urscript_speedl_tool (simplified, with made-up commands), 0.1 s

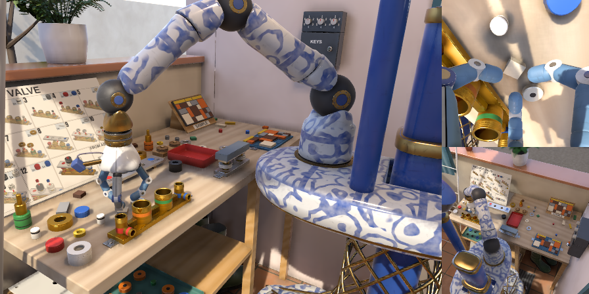R -219 386 704, 0 100 1, -9 -1 100, 33, tips 0 -25 132, 21 12 133, -21 12 132. Base. Camera 1193, 1 32 95, 100 -3 0

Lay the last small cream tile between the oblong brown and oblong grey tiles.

speedl(in_tool([0.011, -0.003, 0.055, 0.00, 0.00, -0.05]), a=5)
rq_move(195)
set_thumb([0.000, 0.000, 0.000])
set_index([0.000, 0.000, 0.000])
set_middle([0.000, 0.000, 0.000])
set_base([0.000, 0.000, 0.00])
